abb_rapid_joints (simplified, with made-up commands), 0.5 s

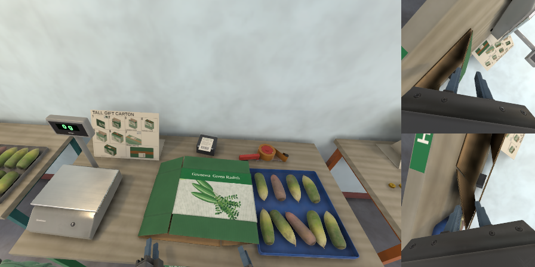R joints 23 71 -73 122 -50 -44 173, 610 -339 73, 94 22 -28, 12 53 84, 32. L joints 52 29 -104 117 -26 -106 46, 615 30 84, 94 22 -28, 13 54 83, 32. Torso joints 764. Base. Camera 388 -159 915, 74 2 -68, 5 -100 2
T_ROB_R: MoveAbsJ [23.2,70.6,-73.1,121.7,-50.0,-43.8,172.5], v10, fine, tool0;
T_ROB_R: g_MoveTo 32.0;
T_ROB_L: MoveAbsJ [51.6,28.9,-104.2,117.2,-25.7,-106.0,46.0], v10, fine, tool0;
T_ROB_L: g_MoveTo 32.1;
Set_torso [764.1];
Set_base [0.0,0.0,0.0];

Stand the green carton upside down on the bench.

T_ROB_R: MoveAbsJ [11.0,62.3,-53.6,114.2,-45.3,-33.5,167.4], v200, fine, tool0;
T_ROB_L: MoveAbsJ [53.6,27.1,-103.7,109.9,-22.1,-100.3,43.4], v150, fine, tool0;
T_ROB_L: g_MoveTo 31.6;
Set_base [0.0,0.1,0.0];
